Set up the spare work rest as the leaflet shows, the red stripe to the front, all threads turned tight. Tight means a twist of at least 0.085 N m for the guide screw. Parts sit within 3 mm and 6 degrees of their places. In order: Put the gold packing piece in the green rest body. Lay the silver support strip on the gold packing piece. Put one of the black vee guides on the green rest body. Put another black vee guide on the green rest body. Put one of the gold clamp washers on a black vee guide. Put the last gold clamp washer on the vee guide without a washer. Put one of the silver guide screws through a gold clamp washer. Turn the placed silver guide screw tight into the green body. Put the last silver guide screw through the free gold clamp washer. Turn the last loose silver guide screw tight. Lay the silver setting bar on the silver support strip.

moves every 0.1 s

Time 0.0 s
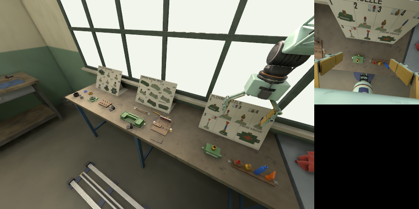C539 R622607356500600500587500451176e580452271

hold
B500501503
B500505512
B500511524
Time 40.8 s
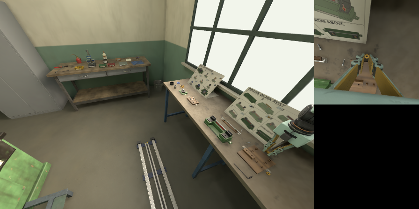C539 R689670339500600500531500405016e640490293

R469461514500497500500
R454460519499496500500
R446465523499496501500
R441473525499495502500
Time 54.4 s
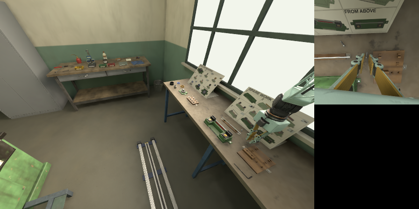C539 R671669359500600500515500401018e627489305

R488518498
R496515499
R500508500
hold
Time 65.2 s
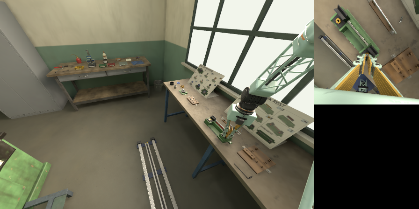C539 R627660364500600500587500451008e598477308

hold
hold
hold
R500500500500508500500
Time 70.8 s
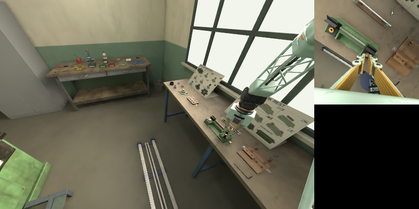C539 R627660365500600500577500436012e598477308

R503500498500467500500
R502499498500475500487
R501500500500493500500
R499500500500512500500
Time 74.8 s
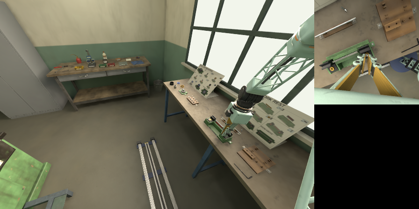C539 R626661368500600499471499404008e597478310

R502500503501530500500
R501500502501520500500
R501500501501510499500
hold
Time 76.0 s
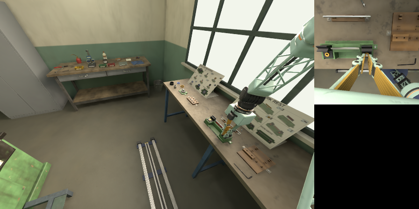C539 R626661366500600500518501402012e598477308

R502499497499460500500
R502499497499460500500
R502500497500460500500
R503500497500461500500
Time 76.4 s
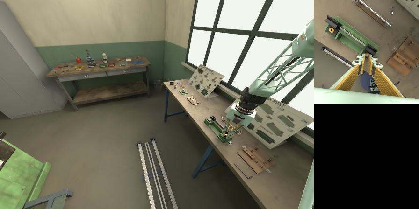C539 R627660365500600500577500436013e598477308

R503500498500467500500
R502500499500476500487
R501500499500493500500
R500500500500511500500
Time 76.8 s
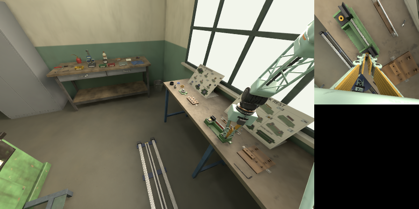C539 R627660364499600500590500456009e599477307

R498500502500526499500
R497500502500536499500
R497500503500540500500
R498500504500541501500
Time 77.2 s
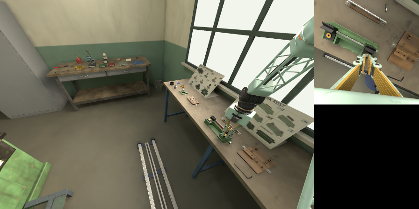C539 R626660365500600499554499416008e598477308

R499500504501541501500
R499500504501540500500
R500500504501540500500
R501500504501540500500
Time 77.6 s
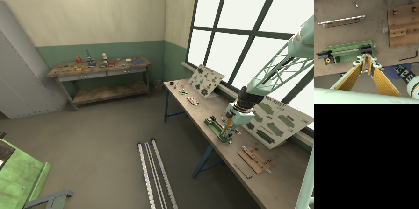C539 R626660367500600499495499400008e598478309

R501500504501540500500
R502500503501535499500
R502500502501527499510
R501500501501511500505
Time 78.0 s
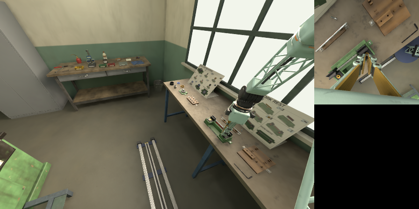C539 R626661369500600500451499413008e598478310

R500500499501492500500
R500500497501476500500
R499499496500465500500
R499500496500461500500
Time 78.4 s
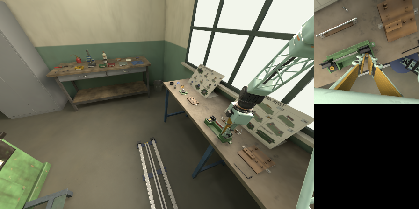C539 R626660368499600500488500401013e598478309

R499500495500460500500
R501500495500459500500
R502500496500460500500
R502500497500460500500
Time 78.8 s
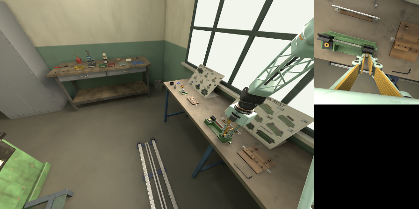C539 R626660366499600500541500409013e598477308

R502500497500460500500
R503500497500460500500
R503500497500464500500
R503500498500472500500
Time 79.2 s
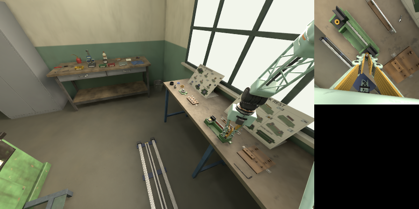C539 R627661364499600500585501448013e599477308

R501500499500486499487
R500500501500504499500
R498499502500521500500
R498500502500533500500
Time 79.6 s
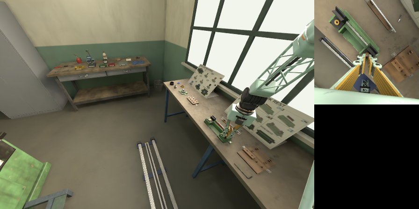C539 R627661365500600500581500441009e598477308

R497500503500539500500
R498499504500541500500
R498499504500541501500
R499499504501540501500
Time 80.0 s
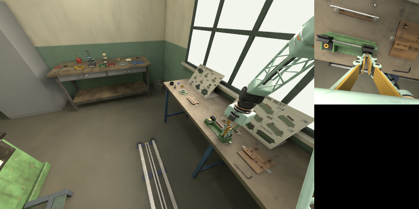C539 R626661366499600499532499405008e598477309

R500499504501540500500
R500499504501540499500
R501499504501540499500
R502499504501538500500
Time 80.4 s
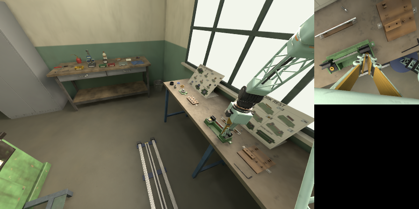C539 R626661368499600499472499404008e598478310

R502499503501531500500
R502499502501521499500
R501499501501510499500
hold
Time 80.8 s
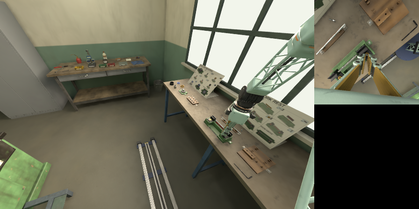C539 R626661369499600500447500415008e598478310

hold
R500499499500491499510
R500499498500480499504
R500499497500470500500
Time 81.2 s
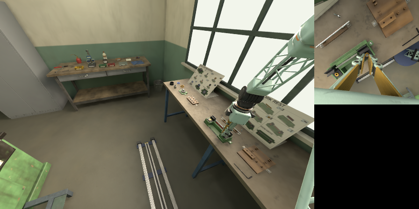C539 R626660368500600500465500406012e598478309

R499499496500463500500
R499501495500460500500
R499500495500460500500
R501500496500460500500
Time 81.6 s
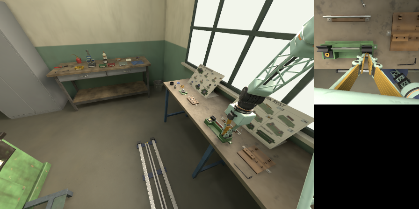C539 R626660366500600500525500403012e598477308

R502500496500460500500
R502500496499460500500
R503500497499460500500
R503500498500461500500
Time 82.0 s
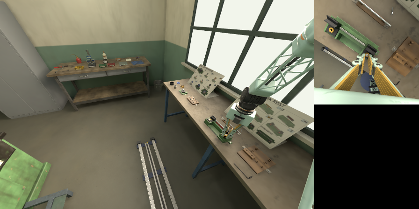C539 R627660365500600500577500436012e598477308

R503500498500467500500
R502500498500476500487
R501500500500493500500
R499500501500511500500
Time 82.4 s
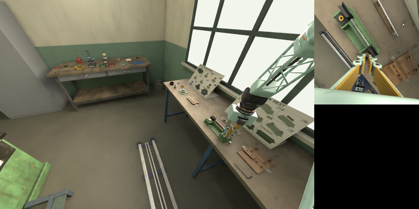C539 R627661364499600500590500456009e599477308

R498500502500526499500
R497499502500536499500
R497499503500540500500
R498499504501541501500
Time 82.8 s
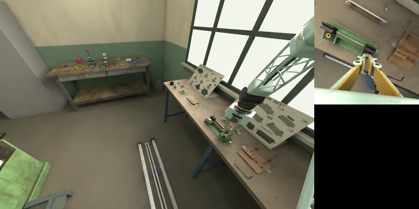C539 R626661365500600499554499416008e598477308

R499499504501540501500
R500499504501540500500
R500499504501540500500
R501499504501540500500
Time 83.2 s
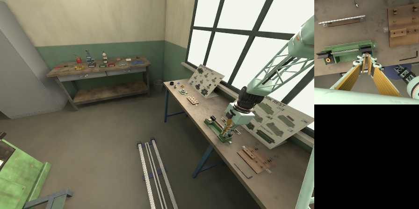C539 R625661367499600499495499400008e598478309

R501499504501540500500
R502499503501535499500
R502499502501527499510
R501499501500511499505
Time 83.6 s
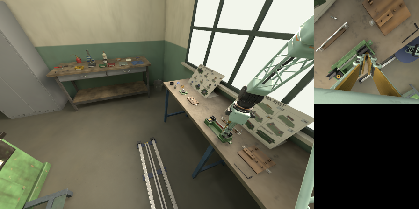C539 R626661369499600500451499413008e598478310

R500499499500492499500
R500499497501476500500
R499500496501466500500
R499501496500461500500
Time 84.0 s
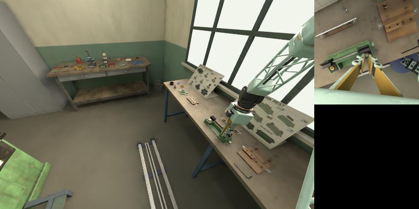C539 R626660368500600500480500402013e598478309

R499500495500459500500
R501500495500459500500
R501500496500460500500
R502500497500461500500
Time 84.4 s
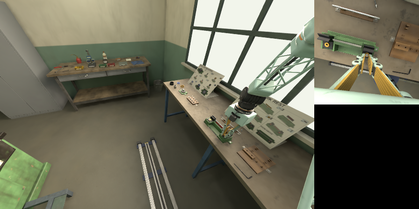C539 R626661366500600500548500412013e598477308

R503499497500460500500
R503499497500460500500
R503500497500464500500
R503500498500471500500
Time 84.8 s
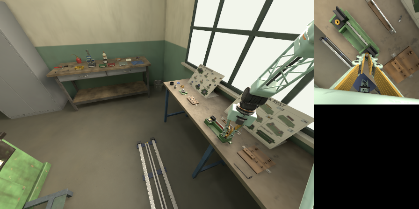C539 R627660364499600500588501453013e599477307

R502500499500486500487
R499500500500505499500
R498500501499521499500
R498500502499532500500
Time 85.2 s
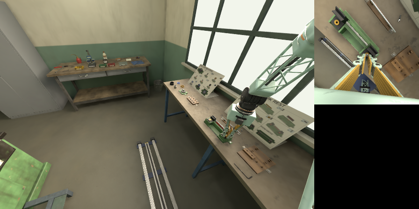C539 R627660364500600499581499441009e598477308

R497500503500539501500
R498500504501541500500
R498500504501541500500
R499500504501540501500
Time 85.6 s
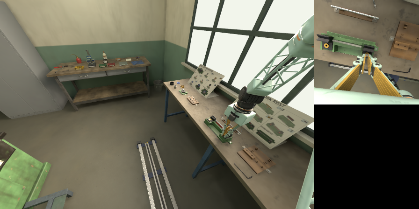C539 R626660366500600499532499405008e597477309

R500500504501540501500
R501500504501541500500
R501500504501541499500
R502500504501538499500
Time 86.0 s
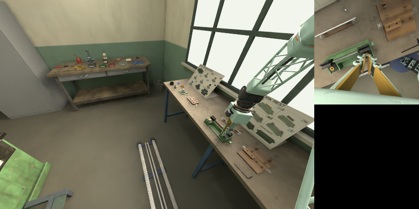C539 R626660368500600499472499404008e598478310

R502500503501530500500
R502500502501521500500
R501500501501511499500
R501500500
